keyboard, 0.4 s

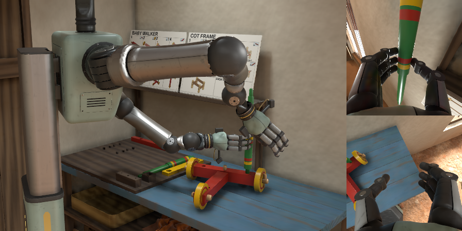R 329 429 1396, 60 77 23, 44 -7 -90, 65, tips 0 -42 145, 23 41 147, 0 41 147, -23 41 147. L 304 513 1745, 99 -1 11, -11 2 99, 25, tips 0 22 145, 23 -20 146, 0 -21 146, -23 -21 146. Base. Camera 731, 0 23 97, 100 0 0

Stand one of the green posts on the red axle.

L> a1 f10 x15
